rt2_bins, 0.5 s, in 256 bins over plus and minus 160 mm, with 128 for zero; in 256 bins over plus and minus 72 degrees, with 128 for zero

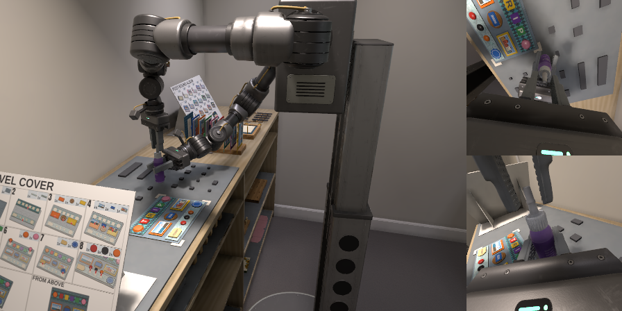R 552 4 969, 61 78 -14, 79 -62 1, 32. L 538 -13 1046, 0 0 -100, 79 -62 0, 26. Base. Camera 104 1049 1467, 14 -91 -38, -99 -15 0

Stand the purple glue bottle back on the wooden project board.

0 128 128 128 128 128 128 255 128 128 152 128 128 128 194 128 128 128
